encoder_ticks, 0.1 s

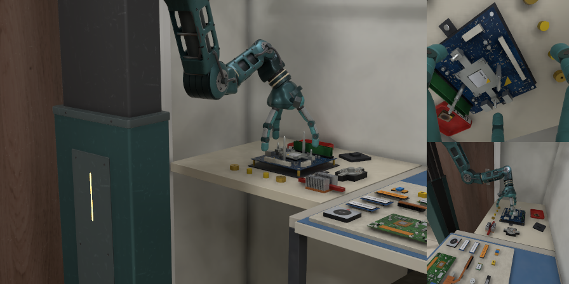R joints -9 13 92 -39 -92 -111, 481 -8 81, 1 -2 -100, -42 91 -2, 145, tips 0 -79 152, 71 41 152, -70 41 152. Torso joints 768. Base. Camera -990 -1037 496, 73 64 -23, 66 -75 -1
1943,2200,3091,1601,1006,782,145,0,-79,152,71,41,152,-70,41,152,768,0,0,2048

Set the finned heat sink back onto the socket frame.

1981,2181,3149,1602,980,750,131,0,-78,152,61,35,153,-61,35,152,768,0,0,2048
